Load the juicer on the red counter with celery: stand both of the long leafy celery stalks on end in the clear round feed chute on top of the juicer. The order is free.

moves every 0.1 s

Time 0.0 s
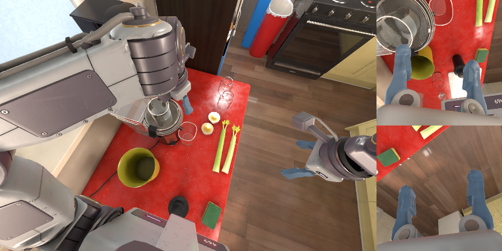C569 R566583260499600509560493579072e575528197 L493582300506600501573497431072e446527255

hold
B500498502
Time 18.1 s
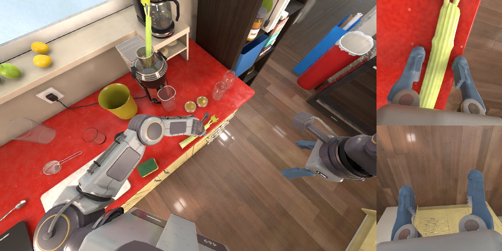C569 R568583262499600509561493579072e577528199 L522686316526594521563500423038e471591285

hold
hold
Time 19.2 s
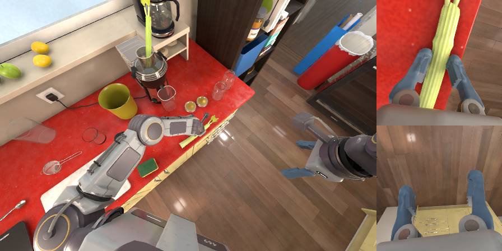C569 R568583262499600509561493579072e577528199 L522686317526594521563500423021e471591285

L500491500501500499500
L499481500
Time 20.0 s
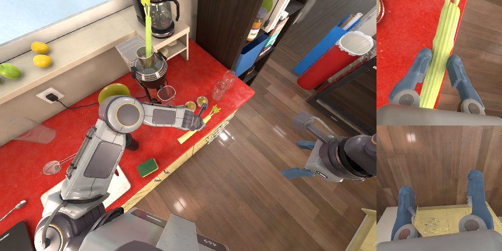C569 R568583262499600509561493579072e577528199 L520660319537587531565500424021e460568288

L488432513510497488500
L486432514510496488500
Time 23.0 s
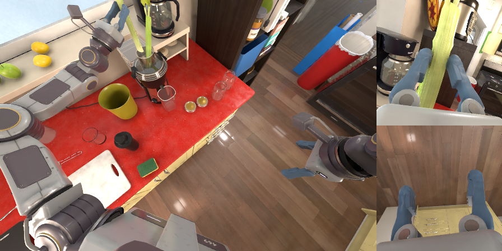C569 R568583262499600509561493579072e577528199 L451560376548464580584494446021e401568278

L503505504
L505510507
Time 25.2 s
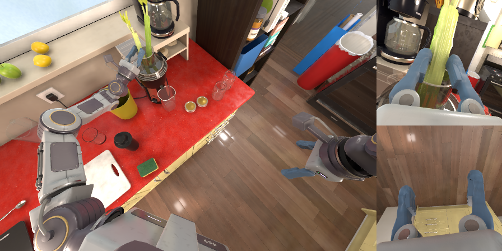C569 R568583262499600509561493579072e577528199 L451596377548465580584493446023e409587286

hold
hold
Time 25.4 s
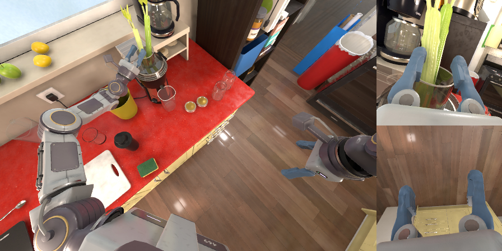C569 R568583262499600509561493579072e577528199 L451596377549465580584493446039e409587286

hold
hold
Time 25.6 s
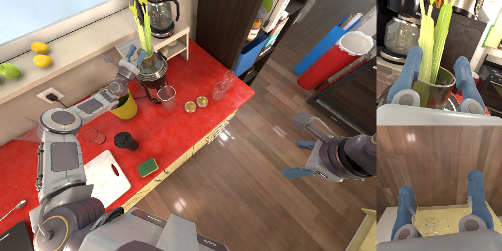C569 R568583262499600509561493579072e577528199 L451596377549465580584493446044e409587286

L499499498
L496499494
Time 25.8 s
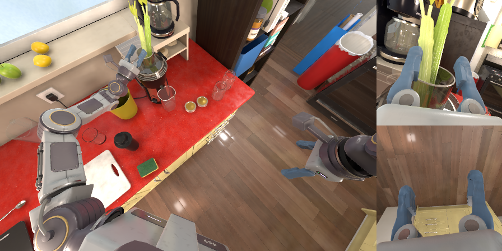C569 R568583262499600509561493579072e577528199 L451596377549465580584493446044e409587286

L492497488
L487495481
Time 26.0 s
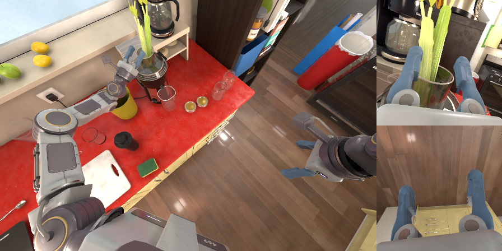C569 R568583262499600509561493579072e577528199 L450596374548465580584493446044e407586285

L484493475
L481490470
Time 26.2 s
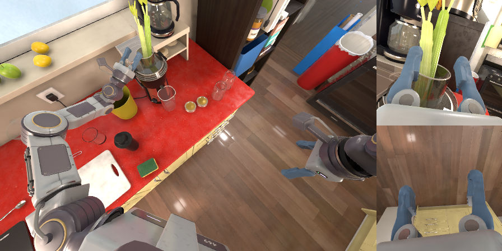C569 R568583262499600509561493579072e577528199 L447595370548465580584493447044e403584282

L479487468
L478483467
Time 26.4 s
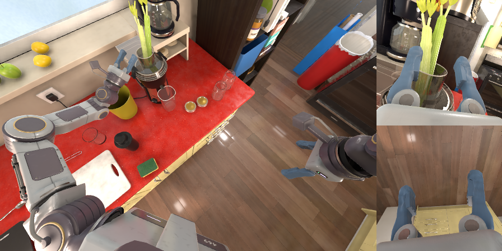C569 R568583262499600509561493579072e577528199 L443592364548465581584493447044e397582278

L479482469
L482482472
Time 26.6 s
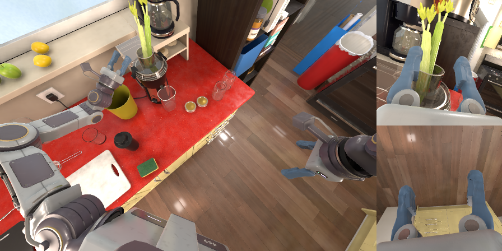C569 R568583262499600509561493579072e577528199 L440590360548465581584493447044e391581272

L487485478
L491488484
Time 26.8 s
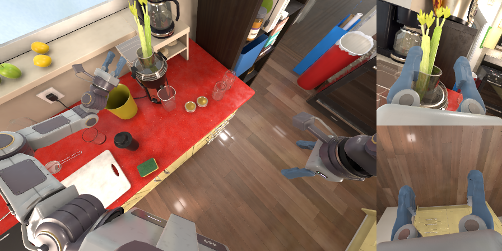C569 R568583262499600509561493579072e577528199 L437587355548465580584493447044e387581266

L495492490
L497496495
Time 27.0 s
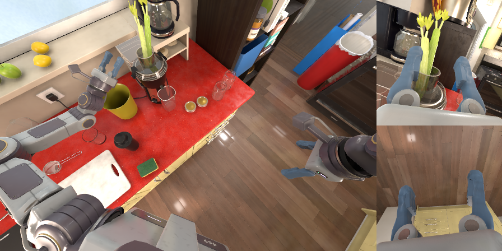C569 R568583262499600509561493579072e577528199 L436586354548465580584493446044e384582263

hold
hold
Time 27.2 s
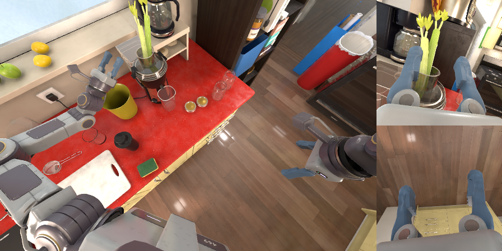C569 R568583262499600509561493579072e577528199 L436585353549465580584493446044e384582262

hold
hold
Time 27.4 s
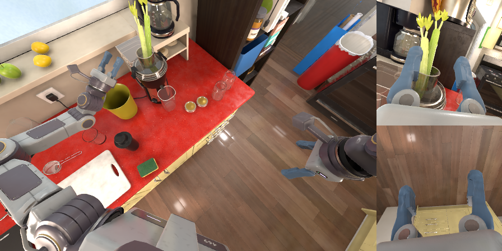C569 R568583262499600509561493579072e577528199 L436585353549465580584493446044e384582262

hold
hold
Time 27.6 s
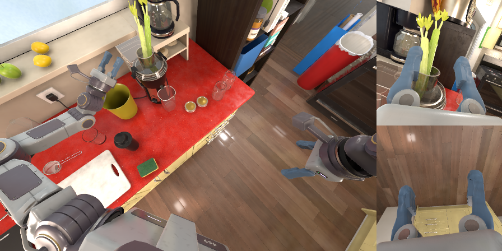C569 R568583262499600509561493579072e577528199 L436585353549465580584493446044e384582262

hold
hold
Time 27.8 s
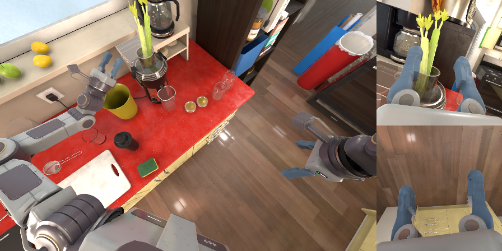C569 R568583262499600509561493579072e577528199 L436585353549465580584493446044e384582262

done
